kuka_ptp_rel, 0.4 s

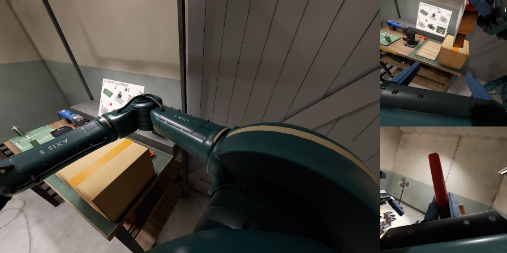R joints 90 7 -92 97 -23 -59 -108, 545 161 486, 79 53 30, 34 -79 51, 22. L joints 79 72 -75 79 -33 68 -75, 526 324 353, 30 -86 -42, -95 -32 -2, 110. Torso joints 503. Base. Head -53 35. Camera 82 -70 608, 49 -65 -58, -80 -60 0

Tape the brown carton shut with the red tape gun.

R: PTP_REL {A1 8.33, A2 4.18, A3 -3.14, A4 -0.76, A5 12.66, A6 20.09, A7 0.73}
R: GRIP(0.0)
L: PTP_REL {A1 0.05, A2 0.04, A3 0.02, A4 0.01, A5 0.01, A6 0.05, A7 0.03}
